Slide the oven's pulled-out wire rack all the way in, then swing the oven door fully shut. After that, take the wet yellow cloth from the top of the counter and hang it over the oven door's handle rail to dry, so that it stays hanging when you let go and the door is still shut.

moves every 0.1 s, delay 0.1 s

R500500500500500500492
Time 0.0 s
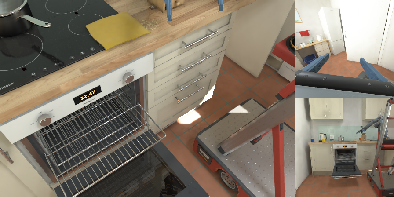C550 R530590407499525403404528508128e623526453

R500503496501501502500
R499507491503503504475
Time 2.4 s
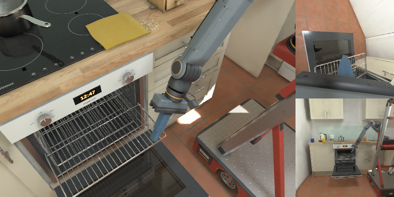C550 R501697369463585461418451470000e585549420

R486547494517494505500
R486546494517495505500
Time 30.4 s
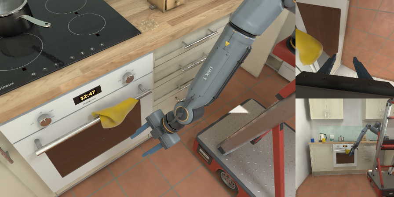C550 R487710372441581502553541426069e579565401

hold
hold
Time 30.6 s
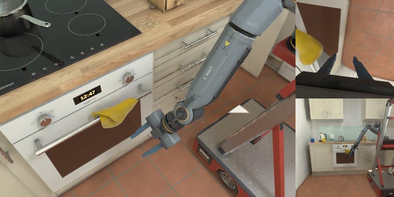C550 R487710372441581502553541426069e579565401

hold
hold
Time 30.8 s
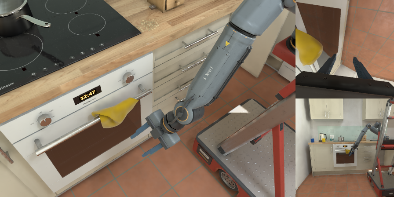C550 R487710372441581502553541426069e579565401

hold
hold
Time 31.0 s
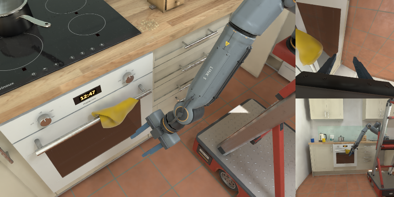C550 R487710372441581502553541426069e579565401

hold
hold
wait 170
done
